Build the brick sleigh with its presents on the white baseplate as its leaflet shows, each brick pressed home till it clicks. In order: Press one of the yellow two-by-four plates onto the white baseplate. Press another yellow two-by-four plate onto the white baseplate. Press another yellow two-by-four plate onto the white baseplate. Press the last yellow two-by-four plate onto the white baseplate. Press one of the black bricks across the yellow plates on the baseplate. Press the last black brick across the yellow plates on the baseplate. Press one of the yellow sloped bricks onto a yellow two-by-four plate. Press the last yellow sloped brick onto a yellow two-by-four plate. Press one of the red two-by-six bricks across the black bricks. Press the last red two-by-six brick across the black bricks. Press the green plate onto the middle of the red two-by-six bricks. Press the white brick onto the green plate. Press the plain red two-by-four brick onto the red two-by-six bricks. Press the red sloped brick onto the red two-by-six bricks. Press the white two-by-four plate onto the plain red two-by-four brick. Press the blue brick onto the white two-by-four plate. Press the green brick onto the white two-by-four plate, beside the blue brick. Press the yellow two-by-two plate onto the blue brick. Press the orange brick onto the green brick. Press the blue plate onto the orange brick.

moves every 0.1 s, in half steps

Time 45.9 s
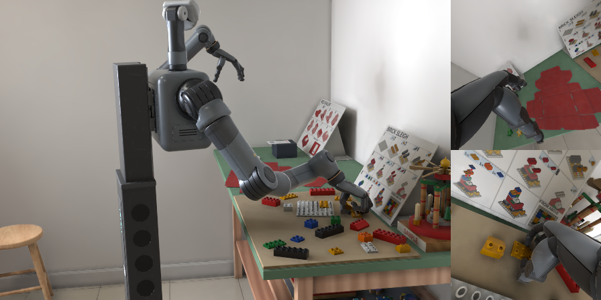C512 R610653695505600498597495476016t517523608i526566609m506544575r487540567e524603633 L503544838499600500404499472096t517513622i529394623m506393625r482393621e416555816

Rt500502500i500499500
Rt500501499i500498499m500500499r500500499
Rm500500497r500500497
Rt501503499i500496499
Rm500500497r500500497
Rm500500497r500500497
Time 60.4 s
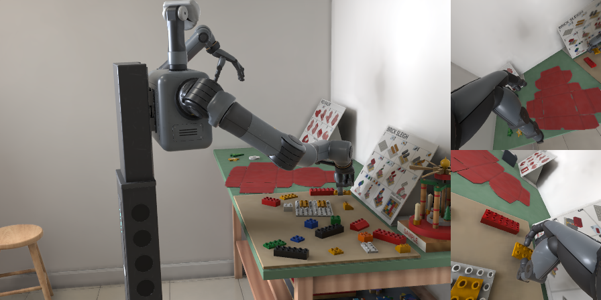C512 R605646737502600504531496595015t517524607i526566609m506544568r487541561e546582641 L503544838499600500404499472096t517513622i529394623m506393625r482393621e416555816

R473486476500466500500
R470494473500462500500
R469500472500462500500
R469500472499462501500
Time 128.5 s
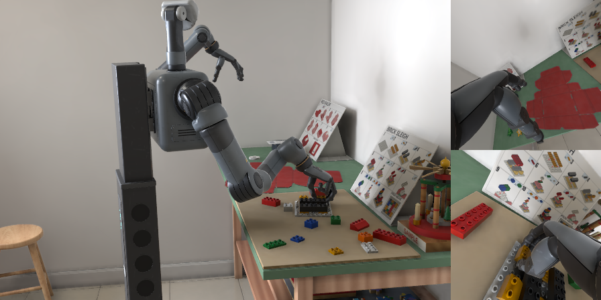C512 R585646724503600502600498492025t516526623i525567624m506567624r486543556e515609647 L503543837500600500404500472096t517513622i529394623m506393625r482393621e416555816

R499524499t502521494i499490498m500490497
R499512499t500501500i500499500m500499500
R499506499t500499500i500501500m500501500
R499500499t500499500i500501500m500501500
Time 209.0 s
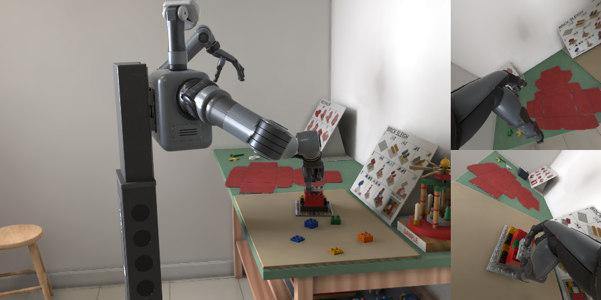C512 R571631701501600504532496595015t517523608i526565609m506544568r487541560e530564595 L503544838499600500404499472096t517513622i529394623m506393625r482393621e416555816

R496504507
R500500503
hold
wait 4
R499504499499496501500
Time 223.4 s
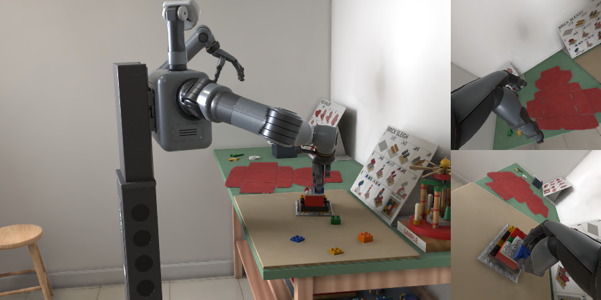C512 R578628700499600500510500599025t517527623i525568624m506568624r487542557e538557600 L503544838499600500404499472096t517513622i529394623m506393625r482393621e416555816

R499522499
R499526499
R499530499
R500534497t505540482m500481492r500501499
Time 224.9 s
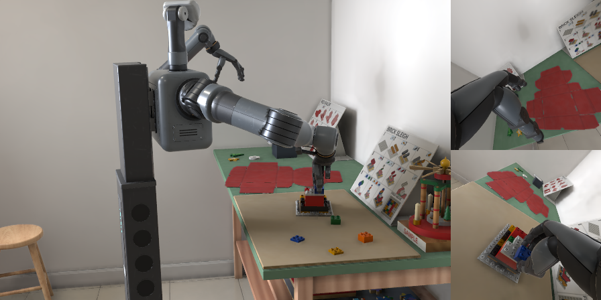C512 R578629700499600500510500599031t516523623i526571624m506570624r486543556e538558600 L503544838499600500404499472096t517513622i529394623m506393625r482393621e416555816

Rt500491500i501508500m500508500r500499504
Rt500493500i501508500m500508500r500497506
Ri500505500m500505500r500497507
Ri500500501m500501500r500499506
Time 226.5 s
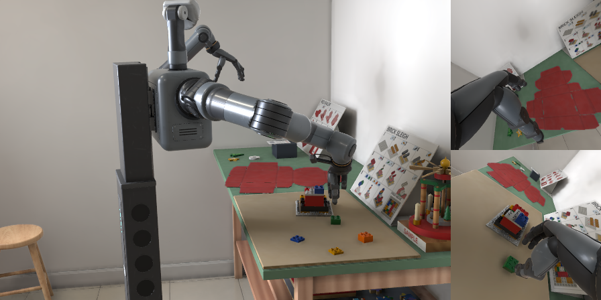C512 R588633676499600499514501599046t517515623i526578625m506578625r487540567e531550592 L503544838499600500404499472096t517513622i529394623m506393625r482393621e416555816

R504566493
R501548499
R500528500
R500512500
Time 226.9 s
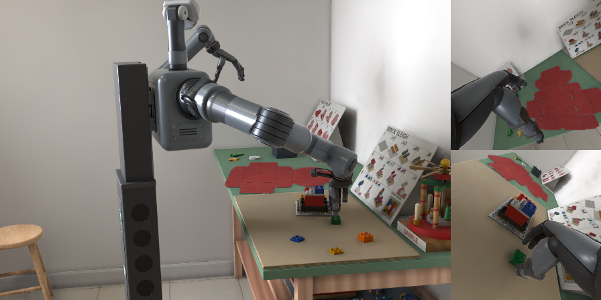C512 R588642676499600499515501599046t517515623i526578625m506578625r487540567e532556593 L503544838499600500404499472096t517513622i529394623m506393625r482393621e416555816

hold
hold
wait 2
R497504500
R497510500
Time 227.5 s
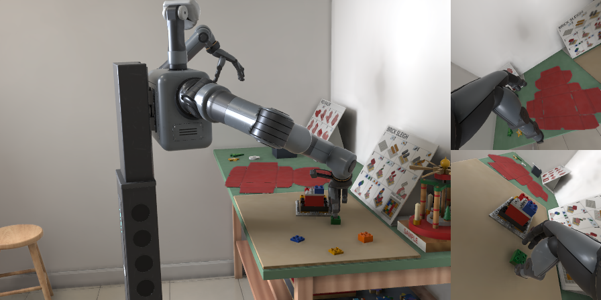C512 R587643676499600499515501599046t517515623i526578625m506578625r487540567e532557593 L503544838499600500404499472096t517513622i529394623m506393625r482393621e416555816

R499518499
R500522500t500503500i500498500m500497500
R500520500t500505500i500495500m500495500
R499512499m500495500
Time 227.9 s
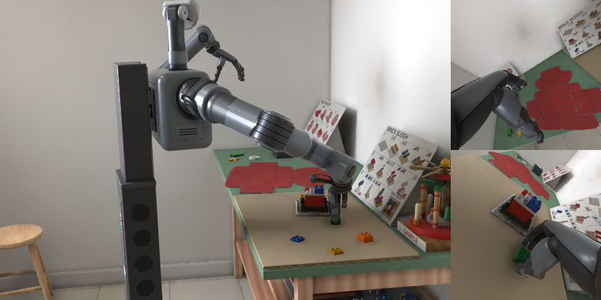C512 R588647676499600499515501599039t517519623i526575625m506574625r487540567e532559594 L503544838499600500404499472096t517513622i529394623m506393625r482393621e416555816

R499506499t500504500i500495500m500495500
Rt500503500i500496500m500495500
Rt500503500i500496500m500495500
Rt500503500i500496500m500495500
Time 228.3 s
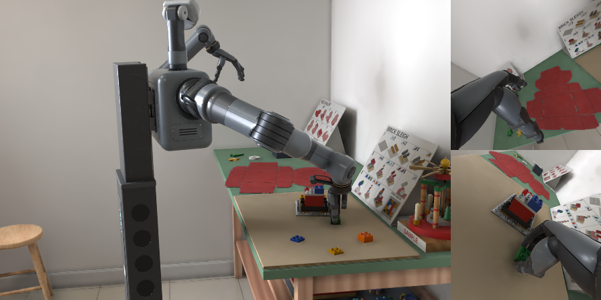C512 R587647676499600499515501599031t517522623i526569624m506569625r487540567e532559594 L503544838499600500404499472096t517513622i529394623m506393625r482393621e416555816

Rt500504500i500496500m500495500
Rt500499500i500495500m500500499
Rt500507499i500497499m500496498
Rt502524493i499491497m500489495r500500497
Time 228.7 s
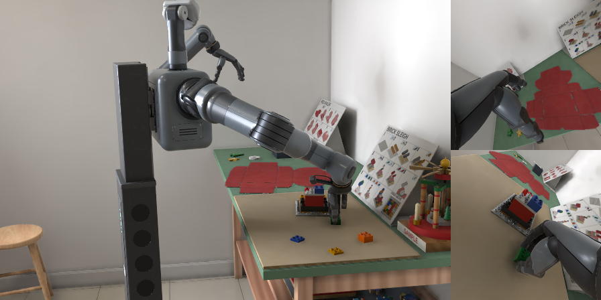C512 R587647676499600499515501599028t517522623i525567624m506567624r487540567e532559594 L503544838499600500404499472096t517513622i529394623m506393625r482393621e416555816

Rt504538486i499484495m500482493
R500494500t505540483i498481493m500480491r500500497
R500484500t505540483i498480493m500479491r500500497
R500470500i498479493r500500497
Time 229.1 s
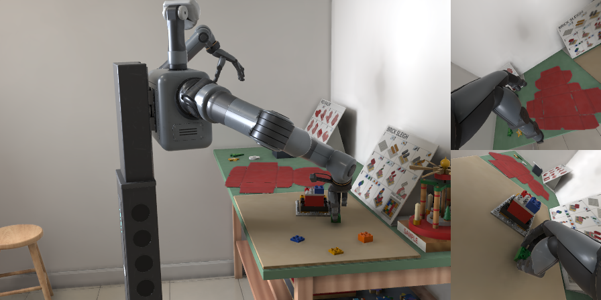C512 R587645676499600499515501599025t517525623i525567624m506566624r487540562e532558594 L503544838499600500404499472096t517513622i529394623m506393625r482393621e416555816

R500458500r500500497e501472493
R500442500r500500497
R499430501 L500500500
R493426507500498500500r500501497
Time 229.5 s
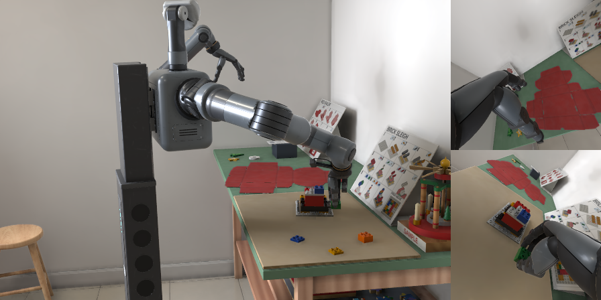C512 R587632676500600499515501599025t517525623i525566624m506566624r487541559e531551591 L504544838499600500404499472096t517513622i529394623m506393625r482393621e416555816

R484426521
R468440544499496501500
R455454568r500501499
R446472578501496501500
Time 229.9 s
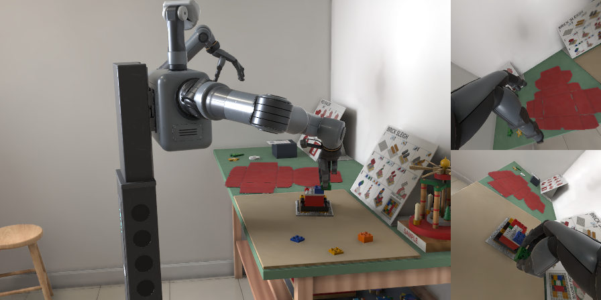C512 R580620687499600499513501599025t517525623i525566624m506566624r487542557e531547591 L503544838499600500404499472096t517513622i529394623m506393625r482393621e416555816

R447484576501494501500
R455496565e521518519
R466502550501496499500e518518519
R475510534e512516514
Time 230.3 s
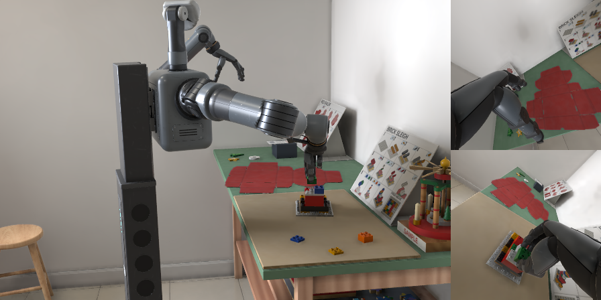C512 R570619700500600499509501600025t517525623i525566624m506566624r486542557e536551596 L503544838499600500404499472096t517513622i529394623m506393625r482393621e416555816

R485514519
R493510510
hold
hold
hold
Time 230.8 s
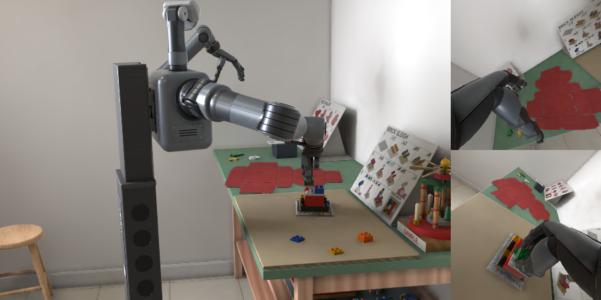C512 R569621702500600500509500600025t517525623i525566624m506566624r486542557e537553597 L503544838499600500404499472096t517513622i529394623m506393625r482393621e416555816

hold
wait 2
R501502499501502501500
R503504497
R501512499500502503500
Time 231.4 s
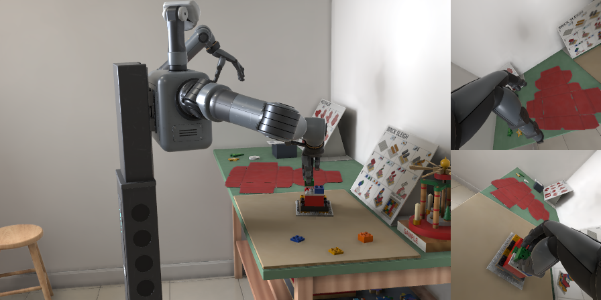C512 R570621701499600500510500599025t517525623i525566624m506566624r486542557e536553597 L503544838499600500404499472096t517513622i529394623m506393625r482393621e416555816

R501518499
R503522500
R503522500
R501516501
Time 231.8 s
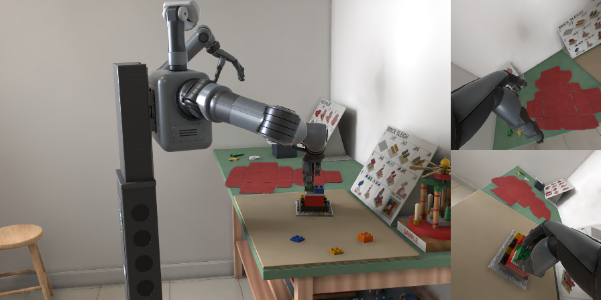C512 R570626701498600500510500599025t517525623i525566624m506566624r486542557e537555597 L503544838499600500404499472096t517513622i529394623m506393625r482393621e416555816

R503508503
R503506503
R501506501
R500510500
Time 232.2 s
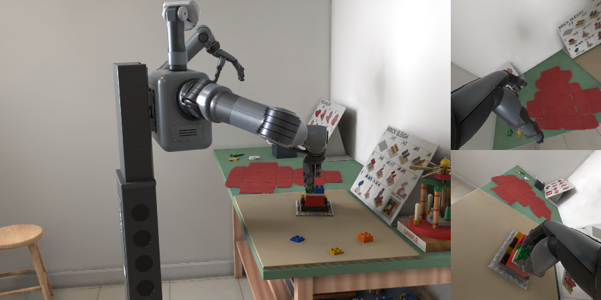C512 R570628702498600500510500599025t516525623i525566624m506566624r486542557e537557598 L503544838499600500404499472096t517513622i529394623m506393625r482393621e416555816

R499516499
R499522499
R499526499500500500500
R499530499
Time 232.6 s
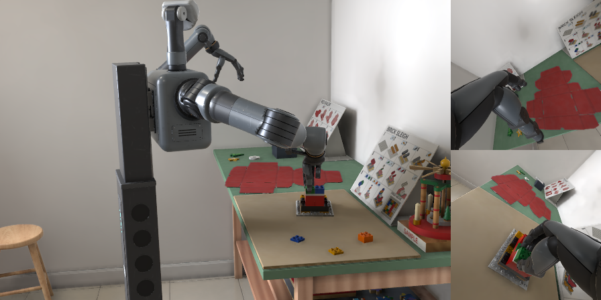C512 R570629702500600501510499599025t516524623i525566624m506566624r486542557e537558598 L503543837500600500404500472096t517513622i529394623m506393625r482393621e416555816

R500534497
hold
R500534497
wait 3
R500522497t502522494i499490497m500490496
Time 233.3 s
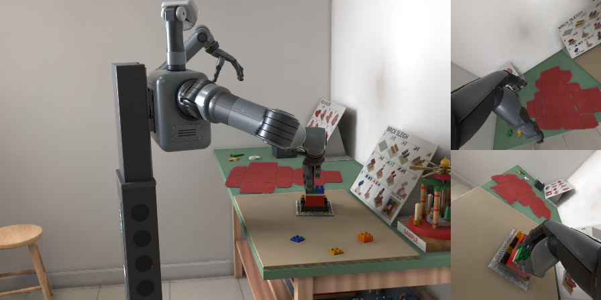C512 R570629702500600501510499599025t516524623i525565624m506565624r486542557e537558598 L503543837500600500404500472096t517513622i529394623m506393625r482393621e416555816

R500512497t500501500i500500501m500499500
R500506497t500499500i500501500m500501500
R500500497t500499500i500502500m500502500
Rt500499500m500502500
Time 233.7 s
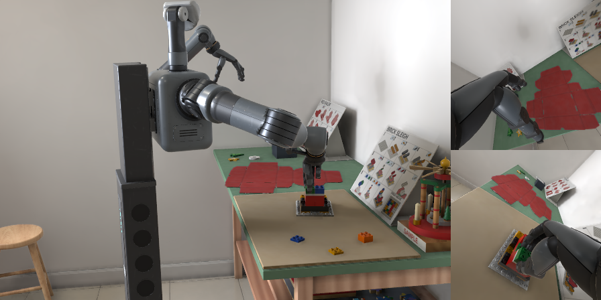C512 R570629702498600500510500599030t516521623i525568624m506568624r486542557e537557598 L503544838499600500404499472096t517513622i529394623m506393625r482393621e416555816

R498498496t500498500i500502500m500502500
R500494497t500493500i501509500m500509500r500499504 L501500499
R500490500t501495500i501509500r500499505
R499486501r500499505
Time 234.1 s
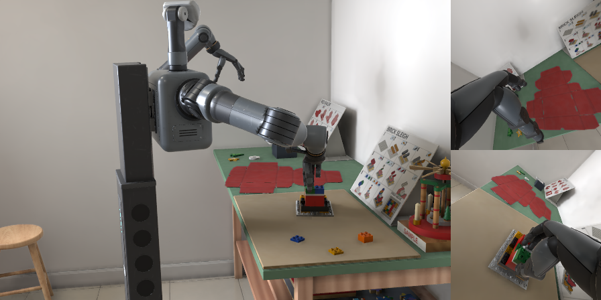C512 R570627702498600500510500599044t517516623i526576625m506576624r487541561e537557598 L504544838499600500404499472096t517513622i529394623m506393625r482393621e416555816

R500482500i500502500r500499505
R500484500t500501500r500499505
R500490500 L497500500
Rr500500502
